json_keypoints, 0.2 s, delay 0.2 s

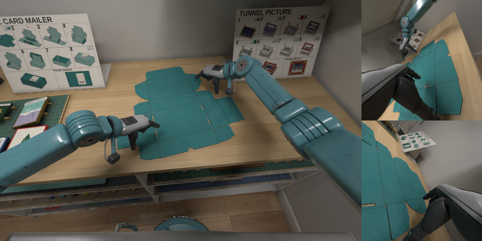R 702 -118 45, 27 9 -96, 60 76 24, 72, tips 15 -12 123, 16 105 124, 6 44 74. L 434 125 39, 10 -10 -99, -71 69 -14, 72, tips 15 12 123, 16 -105 124, 6 -44 74. Base. Head 0 54. Camera 148 0 535, 58 0 -81, 0 -100 0
{"right": {"points": [669.4, -128.8, 159.5, 674.8, -153.2, 33.4, 729.7, -82.9, 55.7], "thumb": [15.2, -12.3, 123.0], "index": [15.8, 105.5, 123.8], "middle": [5.9, 43.9, 74.2]}, "left": {"points": [422.0, 136.9, 157.8, 401.3, 157.1, 32.6, 466.4, 93.4, 45.4], "thumb": [15.2, 12.3, 123.0], "index": [15.7, -105.5, 123.8], "middle": [6.0, -44.0, 74.3]}, "base": [0.0, 0.0, 0.000], "head": [0.000, 0.949]}

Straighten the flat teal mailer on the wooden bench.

{"right": {"points": [669.2, -128.9, 155.0, 674.8, -153.4, 29.1, 729.6, -83.4, 51.2], "thumb": [15.0, -12.0, 123.1], "index": [15.9, 105.6, 124.2], "middle": [6.0, 44.1, 74.2]}, "left": {"points": [422.0, 137.1, 153.7, 401.5, 157.2, 28.5, 466.2, 93.7, 41.2], "thumb": [15.2, 11.9, 123.1], "index": [15.9, -105.6, 124.2], "middle": [6.1, -43.9, 74.2]}, "base": [0.0, 0.1, 0.000]}
